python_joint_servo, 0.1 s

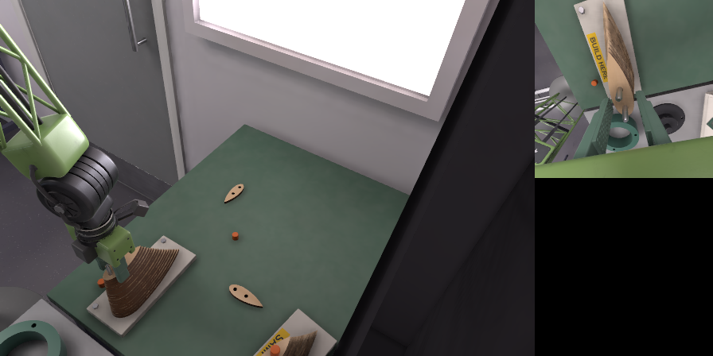R joints 18 26 131 0 23 -70, 601 -176 136, 0 0 -100, 78 -62 0, 38. Torso joints 605. Camera 816 -636 827, 11 71 -70, 99 -11 4
arm.servo_j([0.315, 0.458, 2.284, 0.002, 0.399, -1.215])
arm.gripper.move(0.038)
torso.move(0.605)

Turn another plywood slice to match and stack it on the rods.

arm.servo_j([0.315, 0.447, 2.279, 0.002, 0.413, -1.198])
arm.gripper.move(0.045)
